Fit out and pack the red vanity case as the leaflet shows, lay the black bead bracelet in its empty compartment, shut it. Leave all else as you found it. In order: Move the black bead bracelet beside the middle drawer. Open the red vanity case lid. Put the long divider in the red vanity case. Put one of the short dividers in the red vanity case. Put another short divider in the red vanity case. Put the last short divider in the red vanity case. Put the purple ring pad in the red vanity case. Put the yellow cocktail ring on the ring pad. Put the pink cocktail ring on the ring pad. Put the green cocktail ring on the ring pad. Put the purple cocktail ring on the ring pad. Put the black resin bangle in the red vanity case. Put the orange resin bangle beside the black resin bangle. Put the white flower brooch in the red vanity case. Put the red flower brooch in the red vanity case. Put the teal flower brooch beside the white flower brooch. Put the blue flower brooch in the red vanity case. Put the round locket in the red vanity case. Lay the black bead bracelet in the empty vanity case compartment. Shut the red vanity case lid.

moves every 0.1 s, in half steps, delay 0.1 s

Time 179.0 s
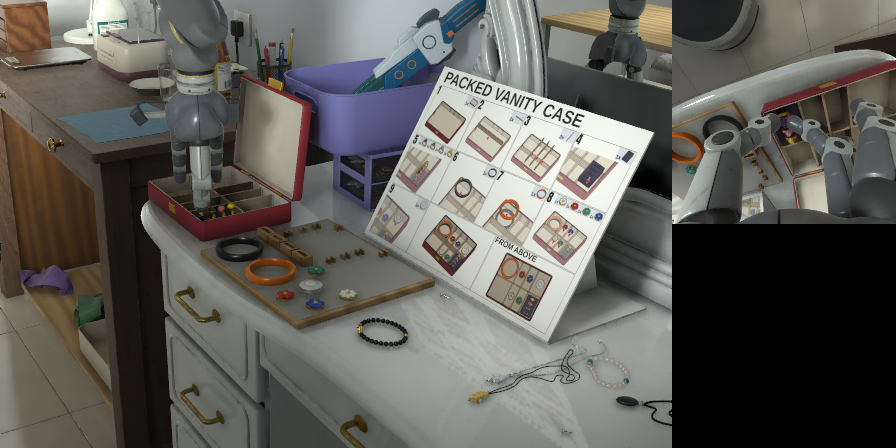C523 R446637599499600504482496598007t500483675i530595676m500513678r470595676e426499529

R502506499500496500500
R500504500
R500506500
R500508500
R500508500
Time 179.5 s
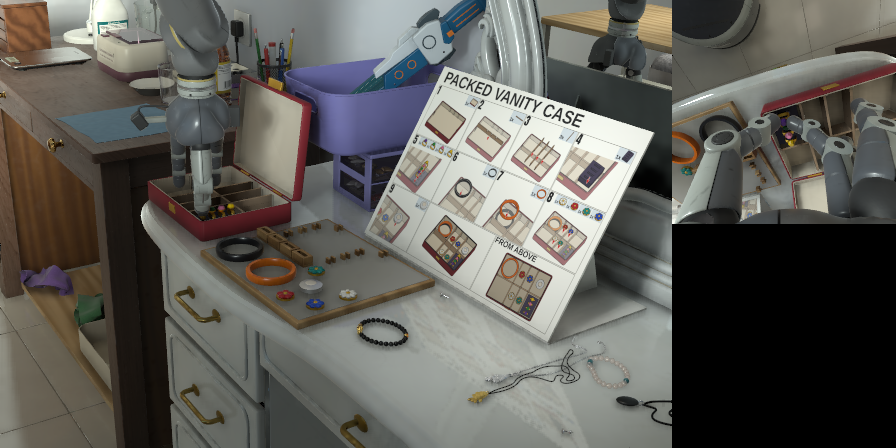C523 R446639599499600503480496598007t500483675i530595676m500513678r470595676e427500530

R500508500
hold
hold
Rt500506498i500499500m500491497
Rt500503499m500496499
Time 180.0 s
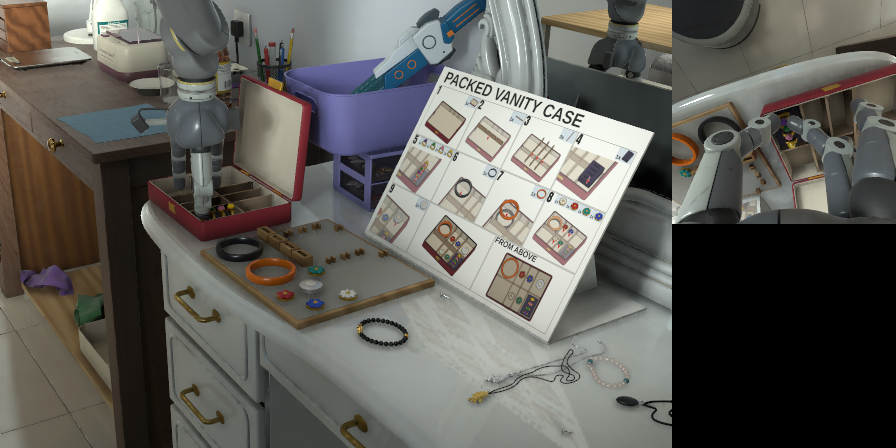C523 R446640599499600503480497598007t500484675i530595676m500514678r470595676e427501530

Rt500499500i500501500m500501500
Rt500498500i500501500m500501500
Rt500497500m500502499
hold
hold
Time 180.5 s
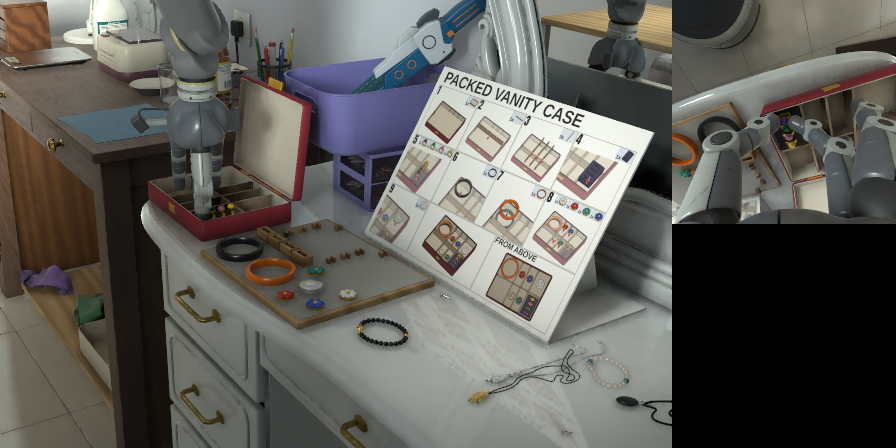C523 R446640599499600503480497598010t500483674i530596676m500516678r470595676e428501530

Rt500497501
Rt500496501
hold
hold
Rt500496501
